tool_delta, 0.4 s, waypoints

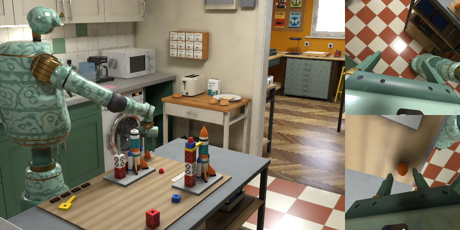R -132 701 1815, 0 100 -1, -100 0 8, 52. L -609 489 2229, 50 87 -4, -8 0 -100, 110. Base. Camera 759, 0 27 96, 100 0 0

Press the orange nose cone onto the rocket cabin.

R500500536500500500500 L500500500 B500500501
